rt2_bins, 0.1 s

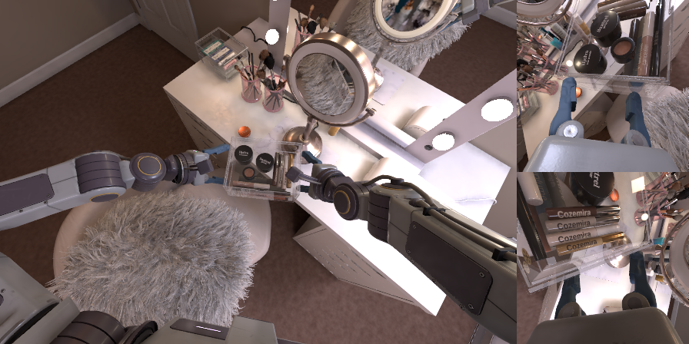R 418 -70 933, 52 40 -76, 81 5 59, 72. L 402 132 933, 47 -66 -59, -81 -5 -58, 72. Base. Camera 215 10 1412, 36 6 -93, 17 -98 0

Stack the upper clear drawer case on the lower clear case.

0 128 128 128 128 128 128 0 128 128 128 128 128 128 0 129 131 127
